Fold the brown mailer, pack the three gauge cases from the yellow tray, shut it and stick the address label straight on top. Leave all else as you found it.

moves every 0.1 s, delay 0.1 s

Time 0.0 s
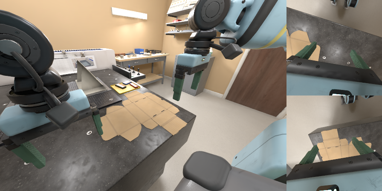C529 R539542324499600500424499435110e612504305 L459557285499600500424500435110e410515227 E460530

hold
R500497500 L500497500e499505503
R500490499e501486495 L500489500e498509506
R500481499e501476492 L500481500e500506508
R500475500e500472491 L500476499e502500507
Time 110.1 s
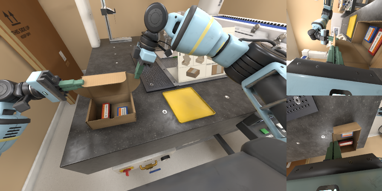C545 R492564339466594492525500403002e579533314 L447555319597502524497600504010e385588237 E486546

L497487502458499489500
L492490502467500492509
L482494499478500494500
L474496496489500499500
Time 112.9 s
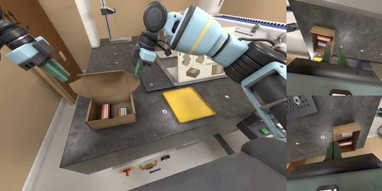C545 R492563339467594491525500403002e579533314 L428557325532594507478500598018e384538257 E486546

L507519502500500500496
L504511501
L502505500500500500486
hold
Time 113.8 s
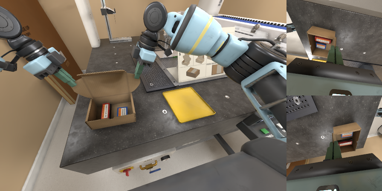C545 R492563339467594491524499403002e579533314 L430564326532595507477500597002e384542257 E486546

R500501491500528500500 L504500491500474500500
R499501489500534500500e511489497 L506500489500467500500
R497501488500538500500 L508500489500462500500
R495501488499541500500 L510501490499459500500
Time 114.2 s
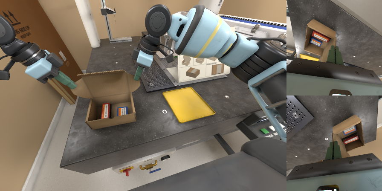C545 R492564335466594505486500401002e584531313 L432564323527594519444499583002e380543252 E486546

R493501488499542499500 L512501492499459500500e500492500
R491501489499542499500 L513501494499459500500
R490501492499542500500 L513501497499459500500
R488501495499542500500e469484500 L514502500499459500500
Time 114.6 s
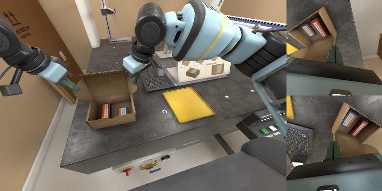C545 R489564330475594524431500428002e580525312 L436564319511594532406499535002e379541252 E486546

R488501499500540500500e467485499 L513502504500460500500
R489502502503536501500e470489498 L512503506503465501500e519486517
R494506502512522504500 L508507505512478502500e505489504
R500510501521508505500 L503512502521492504500e492500492
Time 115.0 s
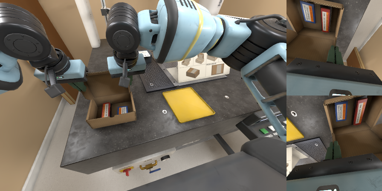C545 R484564328492593535402500478002e566520312 L442564320491593535402498478002e387536259 E486546

R503514501525501505500 L500516501524499506500
R503515505526500505500 L499518504525500506500
R503517509526499504500 L498519508525501506500
R503517509524497503500 L497519509523503507500
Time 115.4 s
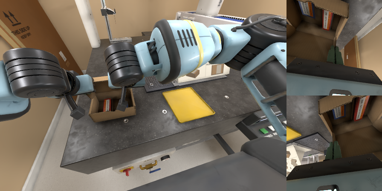C545 R484569329487575565401497483002e567520312 L444569321482574565404501473002e383539256 E486546

R504513507518495500500e498505501 L496516507516505507500
R504508506512495498514e501499500 L496511505509506507500
R503503504506496497500e503499500 L496507503504503504500
R502500499
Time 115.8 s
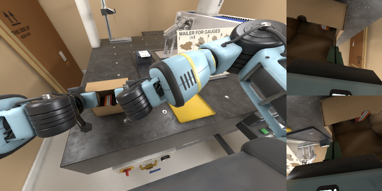C545 R485575332480553583403500476010e566522313 L443574323482552583402497480002e380546253 E486546

R502498495500499499500 L499503501499500501500
R502495491
R502493489
R504493489
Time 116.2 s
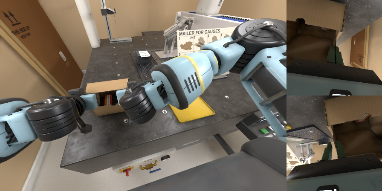C545 R486574330479551583404503474016e567522313 L443575323482551584402497481002e380547252 E486546

R515493496
R525491503499499498507e528489495
R523482504495491486500
R515472501490483473507
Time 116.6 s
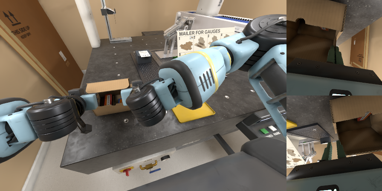C545 R492570328479552583404504473022e573519311 L443575323482550584402497481002e380547252 E486546

R500468501488478468500
R487469502488475469507
R476476504487473471500
R469484504487471472506
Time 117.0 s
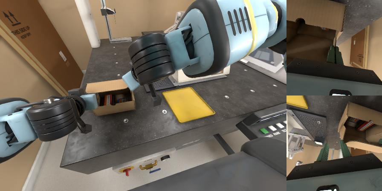C545 R494557329483572568426536443036e579505305 L443575323482550584402497481002e380547252 E486546

R465493503487469474500
R464499502486468477507
R464503502486467479500e457507502
R464504502486467482507e454510500
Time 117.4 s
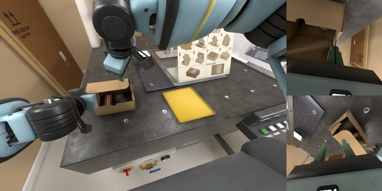C545 R479553330489589545475541412049e564504306 L443575323482550584402497481002e380547252 E486546

R464504502489474487500e454513498
R466506502493482493500e459512496
R479511502497491497500
R493516502500497499500 L498502501498500500514
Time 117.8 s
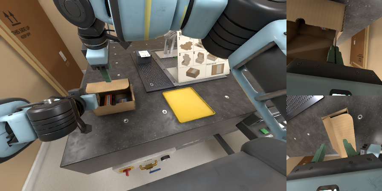C545 R464555330494597525519526405056e544508305 L443575323482550584402497481002e380547252 E486546

R500512501 L498502501498501501500
L499499500
L500496495
L502494491
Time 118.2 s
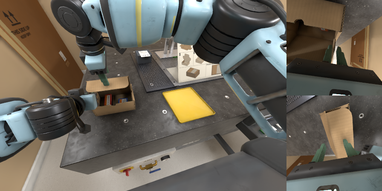C545 R462559330494597525522526406056e542511305 L443575323482552584402496482016e380547252 E486546

L502493489
L500493488
L488493490
L475494494498502501497
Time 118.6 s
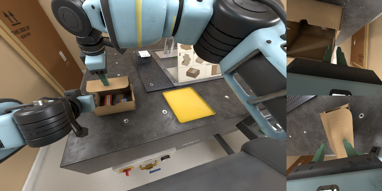C545 R462559330494597525521526406056e542511305 L443572319482552584402496482016e379545251 E486546

L467499507490512504500
L466503521483523505500e478481460
L475506530483527504500e487480475
L485508533486528503496e497484493
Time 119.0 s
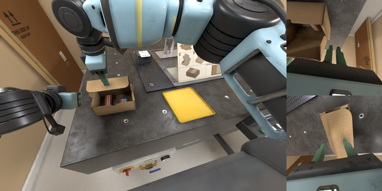C545 R462560331494597525521526406056e542511305 L431572322493563578401489500013e370541237 E486546

L491511534488527501500e504488507
L494509534491526500500
L496511531493525500500
L498510531495525499500
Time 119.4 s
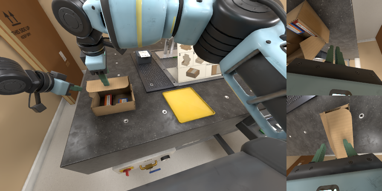C545 R462560331494597525521526406056e542511305 L425577336520576561409490541007e371536238 E486546

L499513531496526497500
L503516530498527496503e524525534
L514520524500530494503
L524525517502532492490
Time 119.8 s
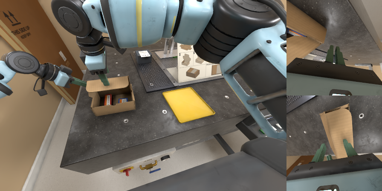C545 R462559331494597525521526406056e542511305 L425582349544579544431498573010e379543251 E486546

L528524512505530490500
L527522508506526489500
L520516504505519492500
L511509502503509496500
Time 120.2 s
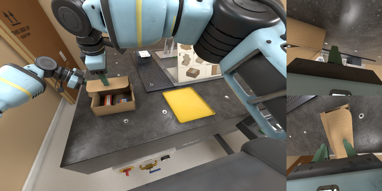C545 R462560330494597525521526406056e542511305 L436592354570569521470501595000e395555266 E486546

L504503501
L500501500500500500500
hold
hold
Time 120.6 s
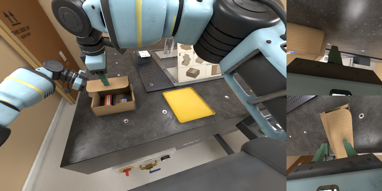C545 R462560331494597525521526406056e542511305 L439595355574566517478500598000e400557269 E486546

L500500499
R500501500 L502502492
R500503500500499500500 L503503485500499500500
R500506498 L502503486
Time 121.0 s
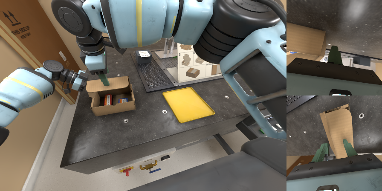C545 R462560330494597525521526406056e542511305 L440595353574566517478500598000e398557267 E486546

R501509496 L501501491
R502514494 L502501496
R502519493
R502524494
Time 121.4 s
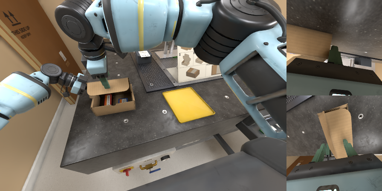C545 R462563329494597525522526406056e543512306 L440596349573566518477500597000e393559263 E486546

R501526496e502507503
R500525500
R500522502
R500520502
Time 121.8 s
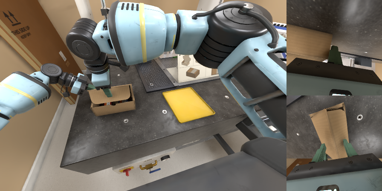C545 R463573327493597524522525406057e544516308 L441596349573566517477500597000e393559263 E486546

R500517501
R501514500
R501512499501500500507
R501509497
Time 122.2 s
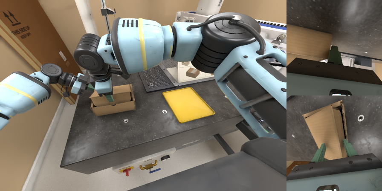C545 R463580326494597524522525406057e544519309 L441596349574566517477500597000e393559263 E486546

R501506495501500500515
R502505493500500500500
R502506493500500500509
R501509493
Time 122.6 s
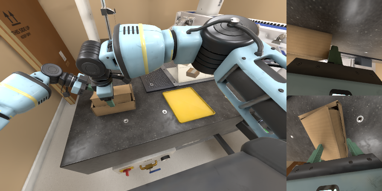C545 R464583324493596526522526406076e545520309 L441596349574566517477500597000e393559263 E486546

R501509494
R501510496
R500510498
R500511499
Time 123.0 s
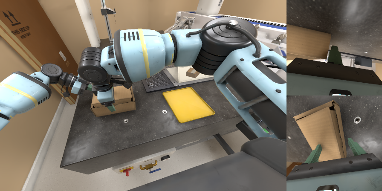C545 R464586322493596526522527406085e545521309 L441596349574566517477500597000e393559263 E486546

R500510500
R500509500
Re498502500
Le499496501
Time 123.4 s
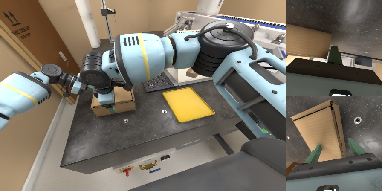C545 R464588322493596527522528407086e545522310 L441596349573566517477500597000e393559263 E486546

hold
L499500501
hold
R500509500
R500511500
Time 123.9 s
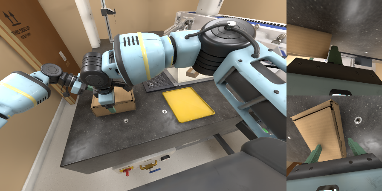C545 R464588322493596528522529407086e545521310 L441596349573566517477500597000e392558263 E486546

R500512501
R500513501
hold
R500513500
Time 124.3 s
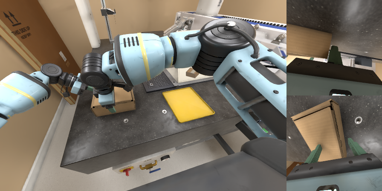C545 R464588323492595529522530407086e544521310 L441596349573566517477500597000e392558263 E486546

hold
hold
R500497498 L494500506
R503483497 L487499510
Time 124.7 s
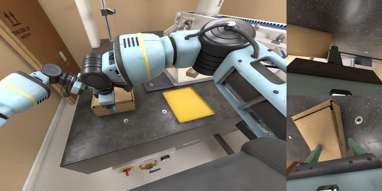C545 R464588322492595529522530407086e544521310 L440596349573566517477500597000e392558263 E486546

R513472501 L479497505
R526472504498500501484e529483501 L472496496
R533482507498498505500 L471497487501500501500
R536491509498496510466 L475498482503500501500
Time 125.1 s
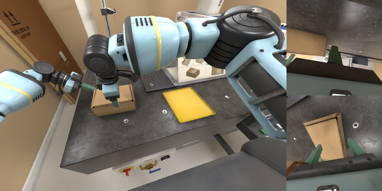C545 R472578323492596526522527406075e551517310 L430594350573566517477500597000e393557264 E486546

R537497510497494515500 L486499477506499503500
R536499510498493518474 L498499473510499505510
R536502510498492521500 L506499469512499505509e467500458
R536504511499491523490 L508499467512499505511
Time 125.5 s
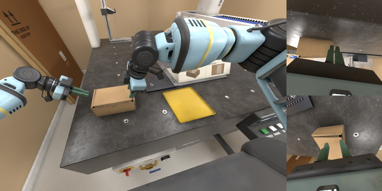C545 R487576328467592521524529408029e579521311 L426594339570567526477487596010e380558251 E486546

R529515510499491524500 L510501466512499506500
R516528507499492524500e548540482 L512501467513500506509
R502534504500493521500 L514500469511500505500
R493534502501495518500 L515500472509500504500
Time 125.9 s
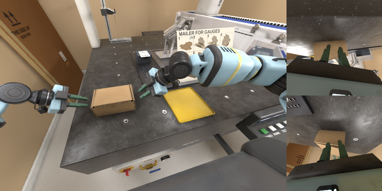C545 R497584331435575513524536410024e606537305 L431594325563567540477467592025e369557233 E486546

R491525501501497512500 L512501481506500503500
R495513500 L506501491
R498504500500500501500 L502500497
hold
